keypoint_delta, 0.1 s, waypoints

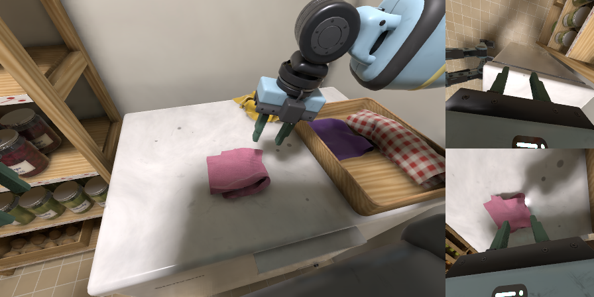R 100 280 287, -18 98 -1, 98 18 -3, 43. L -328 261 126, 0 100 0, -26 0 97, 44. Base. Camera 392, 0 74 67, 100 0 0

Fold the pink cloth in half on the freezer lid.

R470502499509503518506499492 L501500500 B500500500
